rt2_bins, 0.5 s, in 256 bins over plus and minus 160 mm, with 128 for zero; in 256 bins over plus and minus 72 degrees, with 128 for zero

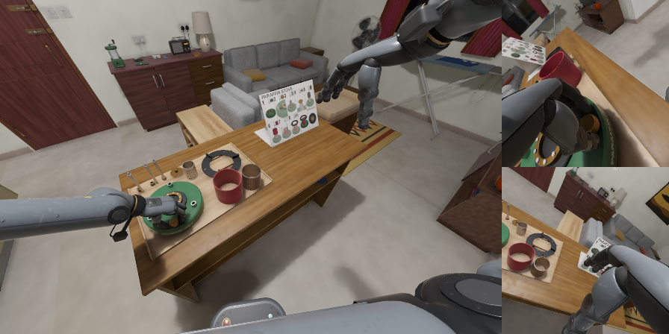R 439 -244 486, 0 0 -100, 97 25 0, 96, tips 17 -13 122, 29 106 123, 6 107 125, -18 107 121. L 434 236 87, 0 0 -100, -45 89 1, 37, tips 17 -20 124, 26 -74 125, 6 -73 124, -13 -41 66. Camera 129 -9 660, 68 -8 -73, -12 -99 0

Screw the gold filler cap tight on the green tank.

0 128 128 128 128 128 128 0 128 128 128 128 128 128 128 128 128 128 128 128 128 127 128 127 128 147 155 128 128 128 128 128 128 128 128 128 128 128 128
